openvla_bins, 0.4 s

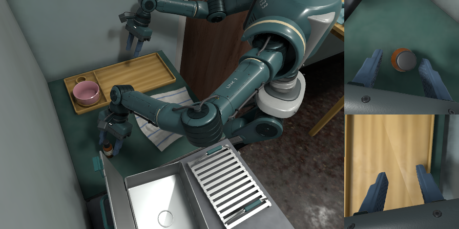R -171 -276 1063, -36 76 55, -68 -61 40, 44. L -219 110 854, -33 82 47, -80 -51 33, 56. Base. Camera 1617, 6 -59 -80

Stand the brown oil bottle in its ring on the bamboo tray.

128 128 128 128 128 128 101 125 135 132 128 128 128 130 128 128 128
